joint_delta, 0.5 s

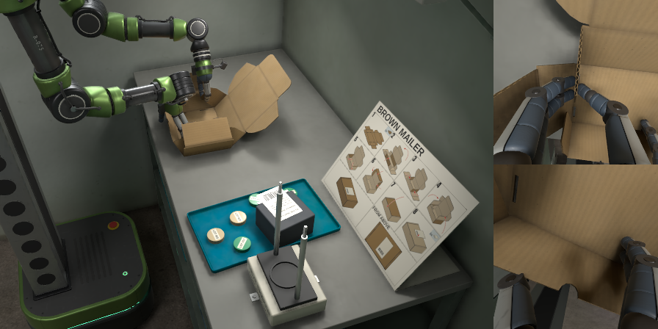R joints -14 1 82 45 -89 75, 429 -43 823, 4 11 -99, 40 -91 -8, 126, tips 0 -74 146, 12 74 146, -12 75 146. L joints -12 21 63 36 -80 92, 578 58 860, 3 6 -100, -8 -99 -7, 0, tips 0 9 146, 12 -7 148, -12 -7 148. Torso joints 751. Base. Camera 175 -1364 1814, 28 70 -66, 93 -37 0

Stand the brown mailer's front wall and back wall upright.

R519508460532500468491t500501501i500500501m500472508 L456373601444665458500t500473482i500522487m500522487 T499 B500500500
